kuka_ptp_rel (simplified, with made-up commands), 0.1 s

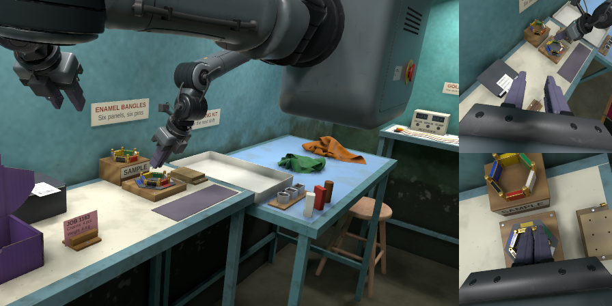R joints 87 14 -111 98 -63 -37 -6, 520 -24 75, 51 3 -86, -2 -100 -5, 7. L joints 116 90 -113 122 -49 22 -109, 449 305 288, 37 -63 -68, -86 -50 0, 34. Torso joints 555. Base. Camera -237 770 436, 52 -81 -28, -82 -56 9

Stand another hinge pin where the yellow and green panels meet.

R: PTP_REL {A1 -0.07, A2 -0.78, A3 -0.24, A4 -0.69, A5 -0.62, A6 -0.11, A7 -0.08}
R: GRIP(0.0)
L: PTP_REL {A1 0.01, A2 0.03, A3 0.01, A4 -0.01, A5 -0.05, A6 0.02, A7 -0.04}
